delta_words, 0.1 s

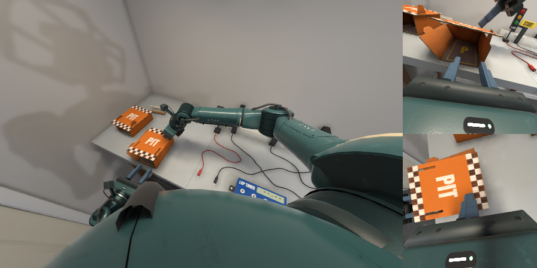R -174 499 425, -56 81 17, 37 5 93, 0. L -257 559 275, 34 15 93, 94 1 -35, 44. Base. Camera 588, 0 75 66, 100 0 0

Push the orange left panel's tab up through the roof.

R down 1 L left 48 down 2 away 21 tipaway 0 B500500500
